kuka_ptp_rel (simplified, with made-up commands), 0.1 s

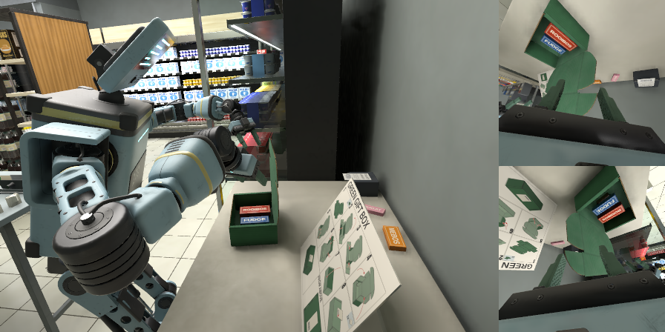R joints 94 70 -65 132 -100 58 16, 451 -199 293, 49 50 -71, -74 68 -3, 63. L joints 107 64 -85 103 -67 54 -33, 531 233 271, 29 -64 -71, 91 42 0, 62. Torso joints 467. Base. Camera 338 -903 604, 14 93 -35, 98 -18 -7

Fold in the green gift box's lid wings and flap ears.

R: PTP_REL {A1 -0.72, A2 0.37, A3 -0.24, A4 0.49, A5 -1.16, A6 -0.61, A7 1.26}
L: PTP_REL {A1 0.04, A2 0.07, A3 0.00, A4 0.16, A5 -0.06, A6 -0.02, A7 0.11}
